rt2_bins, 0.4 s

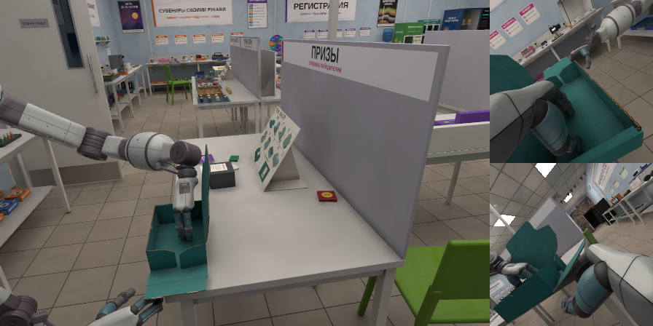R 597 -182 776, 32 93 -20, 94 -28 18, 46, tips 21 25 153, 30 91 154, 6 91 154. L 709 52 803, -2 0 -100, 0 100 0, 49, tips 22 -24 153, 30 -92 154, 5 -93 154. Base. Camera 792 -832 1400, 13 91 -39, 99 -16 -3

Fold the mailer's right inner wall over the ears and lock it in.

0 141 132 156 59 91 196 156 128 128 128 128 128 128 128 128 128 128 128 128 128 128 128 143 128 128 128 128 128 128 128 128 128 128 128 128
